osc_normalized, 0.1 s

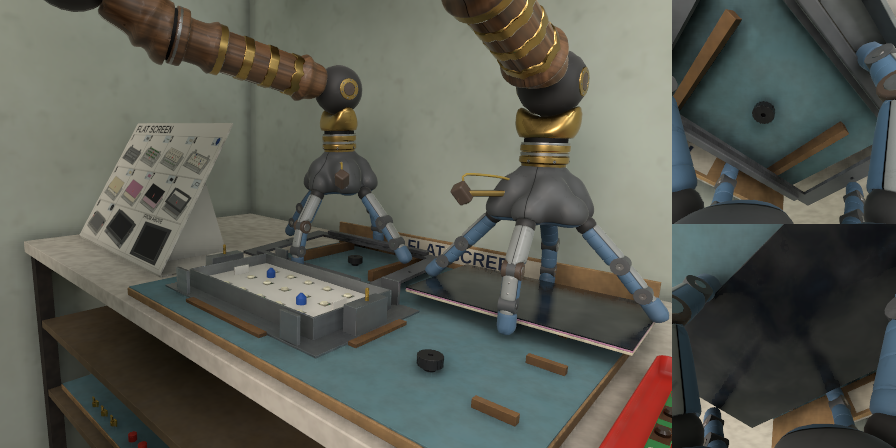R 754 -221 816, 0 0 -100, 98 20 0, 175, tips 0 -99 180, 143 0 160, 0 96 180, -144 0 159. L 722 123 822, 6 0 -100, -99 -8 -6, 195, tips 0 108 178, 142 0 161, 0 -107 178, -142 0 161. Camera 145 -500 1026, 66 73 -18, 75 -67 2

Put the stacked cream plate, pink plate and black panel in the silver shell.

[0.000, 0.001, 0.012, 0.000, 0.000, 0.000, -0.63, 0.000, 0.024, -0.003, -0.015, 0.000, 0.012, -0.001, -0.030, -0.007, 0.012, 0.000, 0.007, -0.003, 0.000, 0.011, 0.000, 0.000, 0.000, -0.85, 0.000, 0.000, 0.000, -0.014, 0.000, 0.009, 0.000, 0.000, 0.000, 0.017, 0.000, 0.014]
